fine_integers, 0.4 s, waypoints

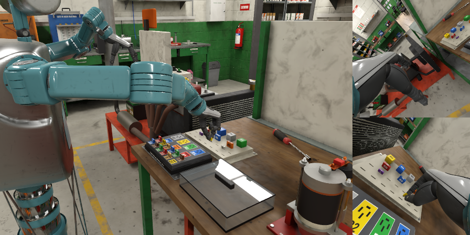R 613 -246 66, 8 0 -100, 100 0 8, 0, tips 15 39 124, 16 54 125, 7 44 66. L 443 187 288, 0 0 -100, -100 0 0, 96, tips 15 12 123, 21 -106 124, 4 -106 125. Base. Camera 72 -958 480, 45 82 -36, 87 -49 -2
61313,-24584,6633,21770,21793,921,0,1502,3874,12386,1630,5386,12527,674,4411,6585,44286,18663,28801,22220,-22197,-5,9600,1523,1198,12310,2116,-10567,12423,410,-10622,12529,0,0,0

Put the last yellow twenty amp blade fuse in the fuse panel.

54372,-26347,9147,22121,21394,937,0,1613,5046,11972,1827,4116,12036,673,4413,6334,44257,18659,28813,22224,-22195,-4,9600,1523,1198,12310,2116,-10567,12423,410,-10622,12529,-8,15,-1
